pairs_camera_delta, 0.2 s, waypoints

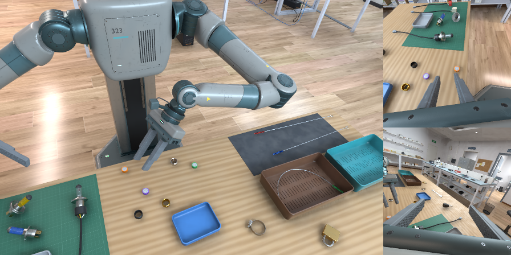R -407 116 526, 89 45 -6, -34 57 -75, 128. L -157 108 809, -54 81 23, -63 -58 52, 40. Camera 706, 6 -71 -70

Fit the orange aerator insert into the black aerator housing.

R: position x=+0 y=+0 z=+0 rotation rx=-0.1 ry=+0.0 rz=+0.0 | L: position x=-16 y=+2 z=+0
